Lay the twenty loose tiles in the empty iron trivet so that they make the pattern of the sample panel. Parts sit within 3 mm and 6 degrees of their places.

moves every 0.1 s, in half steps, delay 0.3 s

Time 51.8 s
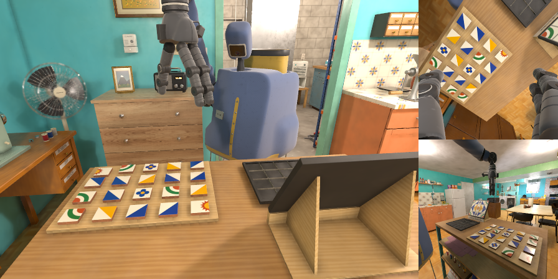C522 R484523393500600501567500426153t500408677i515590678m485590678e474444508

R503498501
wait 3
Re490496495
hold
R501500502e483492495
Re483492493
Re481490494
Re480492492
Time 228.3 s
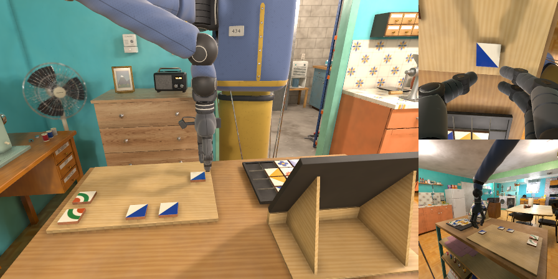C522 R497588421501600500491500600038t500469676i515529678m485529678e406448434

R496502501
hold
hold
R502508502
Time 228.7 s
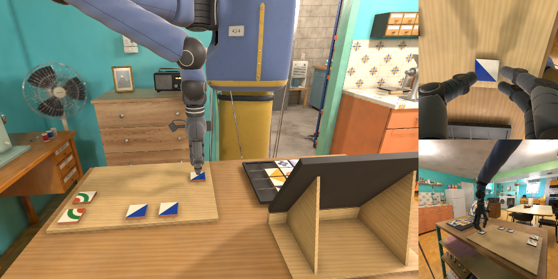C522 R491590421500600500491500600038t500469676i515529678m485529678e399450439

R502520502
R502522500
R502520502e498514500
R502514502e498506500
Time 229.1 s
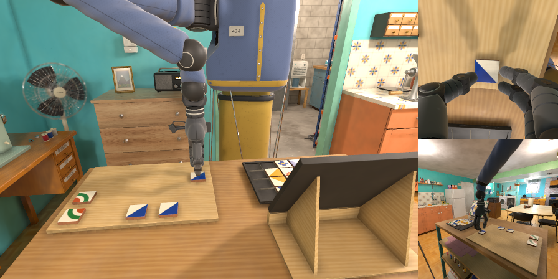C522 R490592421500600500492500600038t500469676i515529678m485529678e399450439

R502508502
hold
R503500503
Rt500504500i500496500m500496500
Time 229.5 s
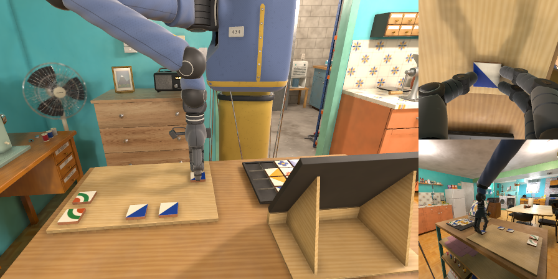C522 R490596420500600500492500600038t500469676i515529678m485529678e400453438

Rt500511500i500489500m500489500
Rt500505499i500496499m500496499
Rt500511496i500491497m500491497
Rt500515494i500489496m500489496
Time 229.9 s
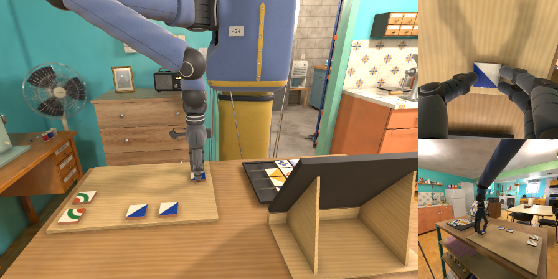C522 R490597420500600500492500600035t500471676i515528678m485527678e400454438

hold
hold
R502494502
R504484501
R518470506
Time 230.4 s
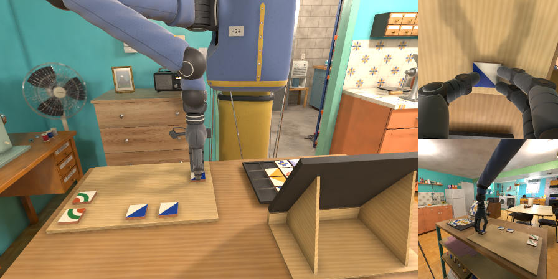C522 R490597420500600500492500600029t500474676i515524678m485524678e400453438

R538458512
R563460517
R587468522e561488454
R607478530e585496440
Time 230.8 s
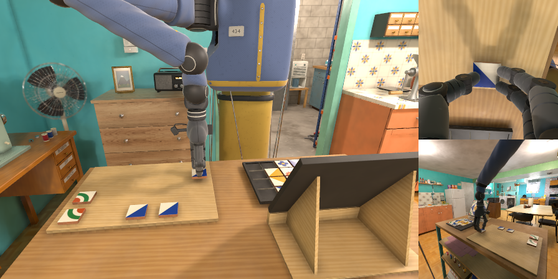C522 R492594421500600500492500600029t500474676i515524678m485524678e401452438

R621486531e604506434
R626492534e616512433
R625496536e616512440
R620502535e615516448
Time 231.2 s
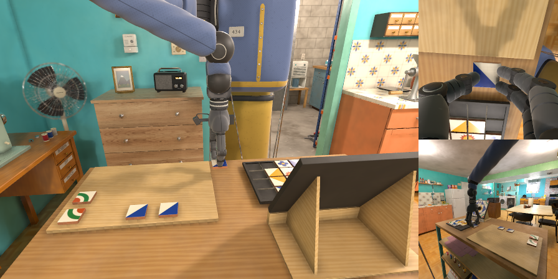C522 R513586426500600500492500600029t500474676i515524678m485524678e416449427

R612506533
R594510526
R577516522
R559516516
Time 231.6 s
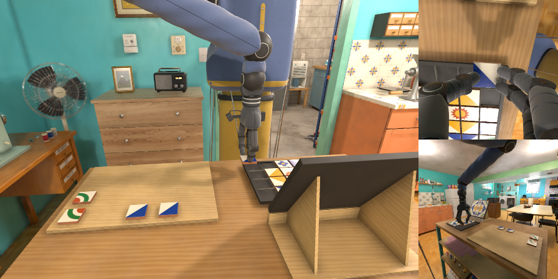C522 R540587433500600500492500600029t500474676i515524678m485524678e444451413

R541514511
R525514509
R513510505
hold
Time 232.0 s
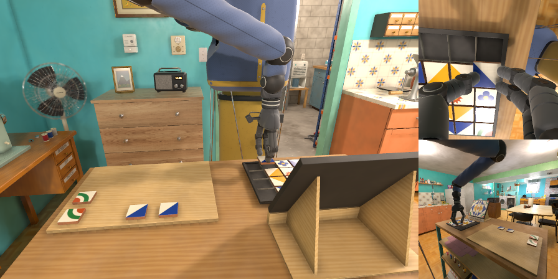C522 R555590437500600500492500600029t500474676i515524678m485524678e462457407

hold
hold
R502504502
R502508502
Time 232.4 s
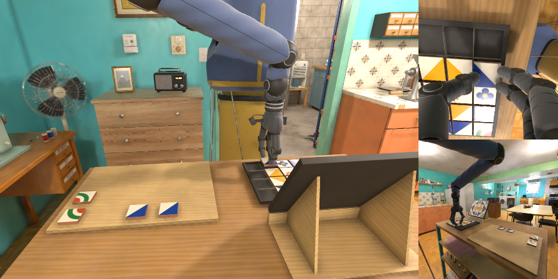C522 R557592438500600500492500600029t500474676i515524678m485524678e466459407

R502508502e498504500
R502508502e498506498
R503508503e498506500
R503508503
